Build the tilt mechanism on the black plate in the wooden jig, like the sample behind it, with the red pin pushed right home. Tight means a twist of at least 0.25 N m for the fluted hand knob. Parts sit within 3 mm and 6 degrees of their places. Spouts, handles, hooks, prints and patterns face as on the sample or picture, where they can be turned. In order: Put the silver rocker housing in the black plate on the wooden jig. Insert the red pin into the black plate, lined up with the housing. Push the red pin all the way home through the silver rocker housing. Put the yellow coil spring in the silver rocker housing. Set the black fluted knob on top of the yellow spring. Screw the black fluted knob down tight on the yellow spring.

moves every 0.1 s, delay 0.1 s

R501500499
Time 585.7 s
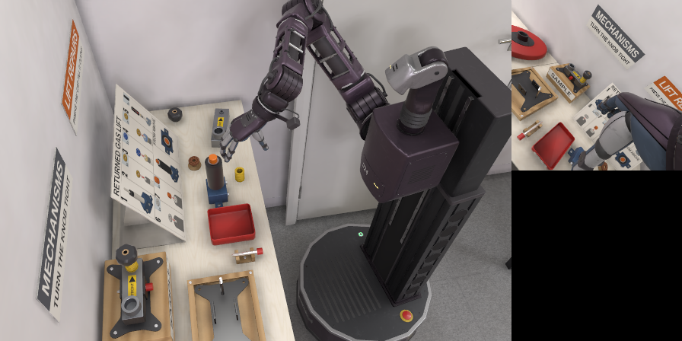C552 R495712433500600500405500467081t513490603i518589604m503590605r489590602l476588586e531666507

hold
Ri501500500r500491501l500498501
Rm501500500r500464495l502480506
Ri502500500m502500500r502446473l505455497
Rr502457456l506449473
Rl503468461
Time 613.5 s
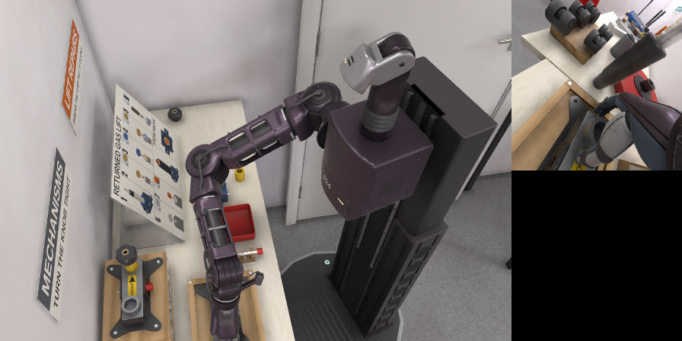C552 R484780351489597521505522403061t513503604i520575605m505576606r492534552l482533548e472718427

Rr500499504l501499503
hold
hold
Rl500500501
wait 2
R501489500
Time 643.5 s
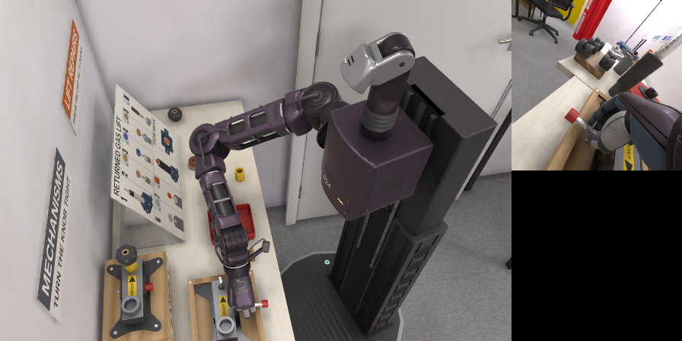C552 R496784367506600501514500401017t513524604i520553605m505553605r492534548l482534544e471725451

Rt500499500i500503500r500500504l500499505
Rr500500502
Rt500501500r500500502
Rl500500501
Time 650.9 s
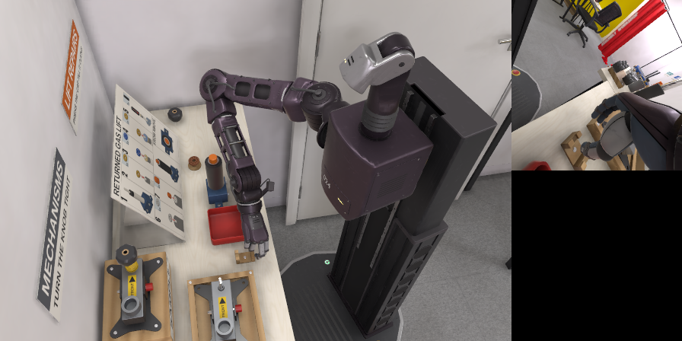C552 R500779416485599493548501412040t513513604i520565605m506565605r492534555l482533549e479703494

R500498555502488497500e536480544
R500498556502488497500e545488545
R500497556502487497500e547492539
R500497556503487497500
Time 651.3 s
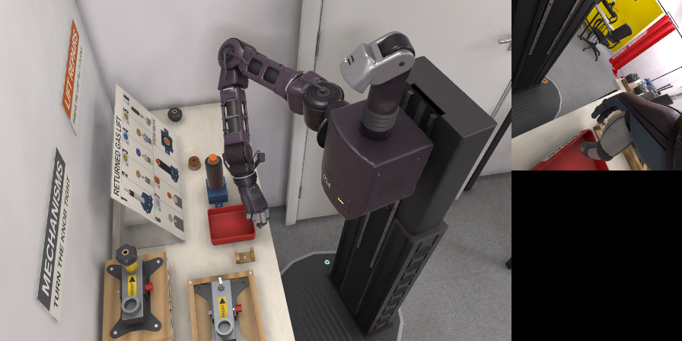C552 R500778436489599493560501420040t513513604i520565605m506565605r492534555l482532550e497697512

R498497555503487497500
R496497555503487497500
R492498554503487497500
R488499552504488497500
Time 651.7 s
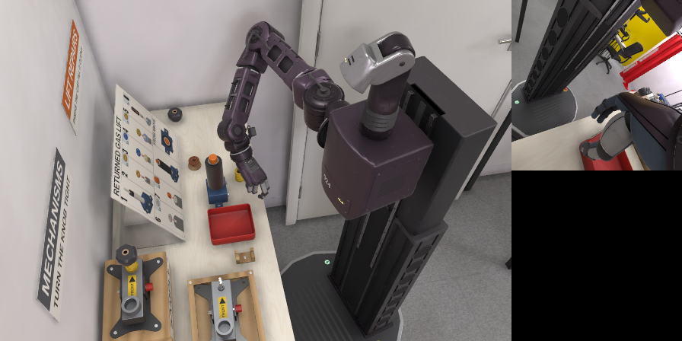C552 R500777459494600494574501432040t513513604i520565605m506565605r492534555l482532550e512694521

R481500545504489498500
R475502535503490498500
R477506524503492499500
R483510514503494499500
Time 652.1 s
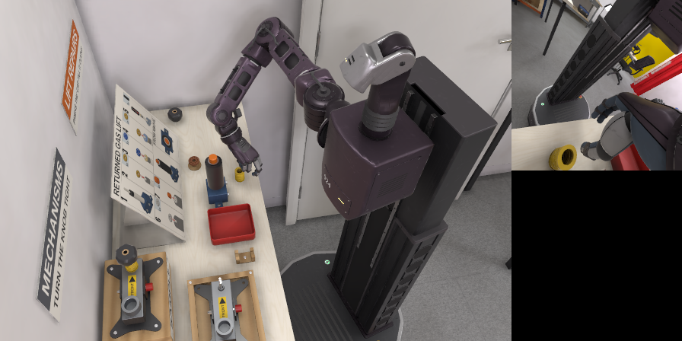C552 R491778477498600497584500445040t513513604i520565605m506565605r492534555l482532550e511694520

R491512506502496500500
R496511502
R499506501501499500500
R500502500
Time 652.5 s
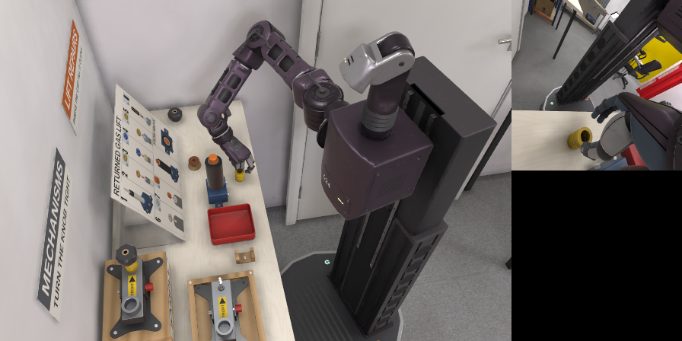C552 R489782479498600499586501448040t513513604i520565605m506565605r492534555l482532550e507695519

R500500499
hold
hold
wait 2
R500505498
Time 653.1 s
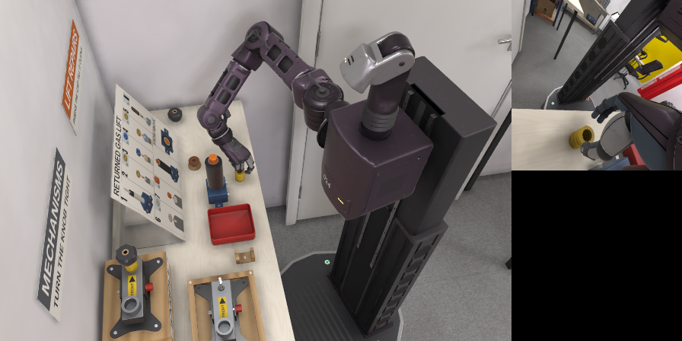C552 R488782479498600499586501448040t513513604i520565605m506565605r492534555l482532550e507695518

R499510497500499499500
R499513497
R499513498
R500511499
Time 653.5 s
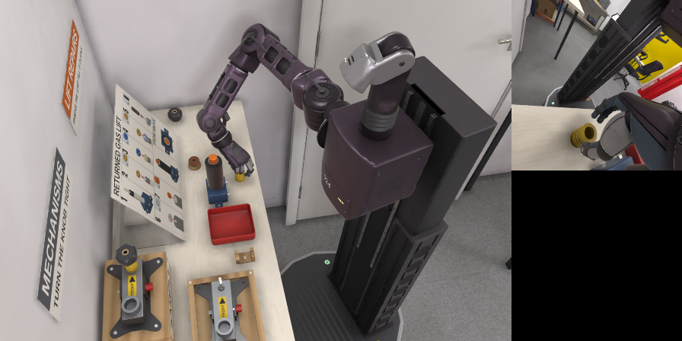C552 R488786478500600499586500449040t513513604i520565605m506565605r492534555l482532550e503696516

R501507499501500500500
R501504499
hold
hold
